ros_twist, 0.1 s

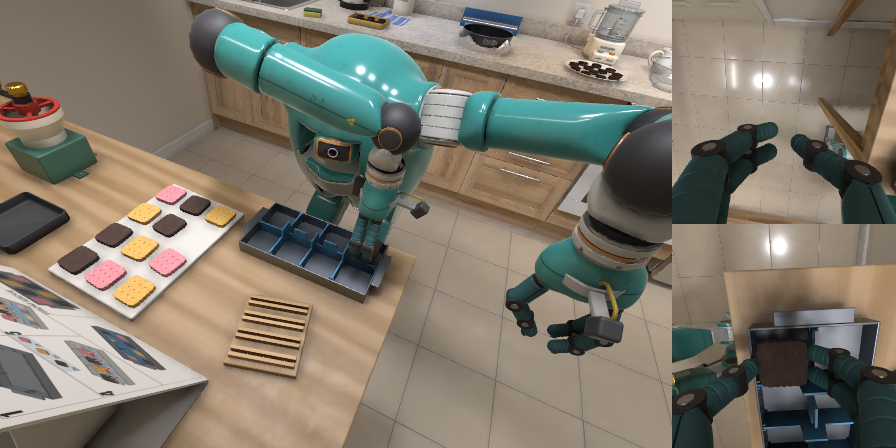R 332 204 50, 2 -1 -100, 99 10 2, 45, tips 0 -32 146, 12 30 147, -12 30 147. L 435 481 152, -2 11 -99, 11 -99 -11, 12, tips 0 15 145, 12 -14 146, -12 -14 146. Base. Camera 758 337 510, -65 -31 -69, -50 86 8

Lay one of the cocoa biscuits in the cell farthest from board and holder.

right_twist: {linear: {x: 0.003, y: 0.000, z: -0.005}, angular: {x: 0.00, y: 0.00, z: 0.00}}
right_gripper: {position: 0.031}
right_thumb: {thumb_x: 0.000, thumb_y: 0.000, thumb_z: 0.000}
right_index: {index_x: 0.000, index_y: 0.000, index_z: 0.000}
right_middle: {middle_x: 0.000, middle_y: 0.000, middle_z: 0.000}
left_twist: {linear: {x: 0.000, y: 0.000, z: 0.000}, angular: {x: 0.00, y: 0.00, z: 0.00}}
left_gripper: {position: 0.012}
left_thumb: {thumb_x: 0.000, thumb_y: 0.000, thumb_z: 0.000}
left_index: {index_x: 0.000, index_y: 0.000, index_z: 0.000}
left_middle: {middle_x: 0.000, middle_y: 0.000, middle_z: 0.000}
cmd_vel: {linear: {x: 0.000, y: 0.000}, angular: {z: 0.00}}
